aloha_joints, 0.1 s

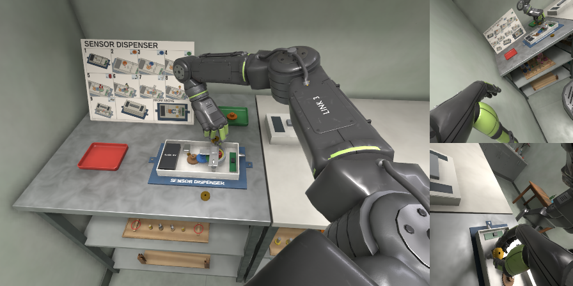R joints 95 37 -112 61 114 -110 -163, 478 -332 877, 2 1 -100, -100 -8 -2, 18, tips 14 30 125, 24 63 126, 6 63 125, -10 43 56, -22 42 51. L joints -18 69 71 122 107 -107 -7, 268 415 1075, 0 0 -100, -85 53 0, 96, tips 15 12 123, 21 -106 124, 4 -106 125, -13 -107 122, -28 -104 102. Torso joints 369. Base. Head -36 45. Camera 87 -46 1340, 57 -41 -71, -59 -81 0
[-0.322, 1.210, 1.231, 2.122, 1.862, -1.859, -0.127, 1.00, 0.015, 0.012, 0.123, 0.021, -0.106, 0.124, 0.004, -0.106, 0.125, -0.013, -0.107, 0.122, -0.028, -0.104, 0.102, 1.663, 0.648, -1.959, 1.062, 1.987, -1.919, -2.842, 0.19, 0.014, 0.030, 0.125, 0.024, 0.063, 0.126, 0.006, 0.063, 0.125, -0.010, 0.043, 0.056, -0.022, 0.042, 0.051, 0.369, 0.000, 0.000, 0.000, -0.628, 0.788]

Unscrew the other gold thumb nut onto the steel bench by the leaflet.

[-0.322, 1.211, 1.231, 2.123, 1.862, -1.859, -0.127, 1.00, 0.015, 0.012, 0.123, 0.021, -0.106, 0.124, 0.004, -0.106, 0.125, -0.013, -0.107, 0.122, -0.028, -0.104, 0.102, 1.654, 0.655, -1.946, 1.041, 2.013, -1.918, -2.786, 0.05, 0.014, 0.033, 0.125, 0.024, 0.061, 0.126, 0.006, 0.062, 0.125, -0.010, 0.044, 0.055, -0.021, 0.041, 0.052, 0.369, 0.000, 0.000, 0.000, -0.625, 0.788]
